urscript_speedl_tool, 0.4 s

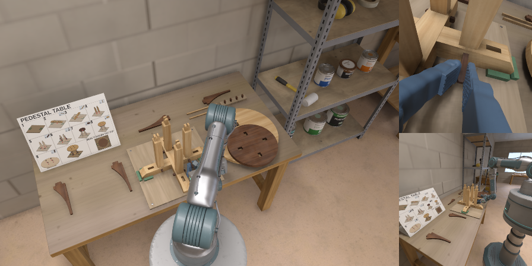R -1 1465 939, -34 54 77, 91 0 41, 9. Base. Camera 2247, 2 79 62, 100 -2 0

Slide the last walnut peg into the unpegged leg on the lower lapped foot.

speedl(in_tool([0.021, -0.003, 0.033, 0.00, 0.00, 0.00]), a=5)
rq_move(235)
set_base([0.000, 0.000, 0.000])
